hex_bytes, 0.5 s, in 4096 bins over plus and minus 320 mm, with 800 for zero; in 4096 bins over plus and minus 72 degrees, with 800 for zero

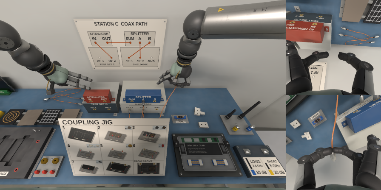R 176 424 438, 2 99 11, -91 -2 41, 0, tips 0 -11 128, 23 90 139, 0 6 130, -23 90 139. L -371 413 428, 0 93 37, -100 0 0, 22, tips 0 21 129, 23 -101 131, 0 -19 130, -23 -102 129. Base. Head 0 49. Camera 649, 0 75 66, 100 0 0

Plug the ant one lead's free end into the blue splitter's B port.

A3D8C978D7207945BBFFF80080F7F48007F68048007E77E88007F38078028007FE800800800D2A800800800800800800800800800800800800800800800800800
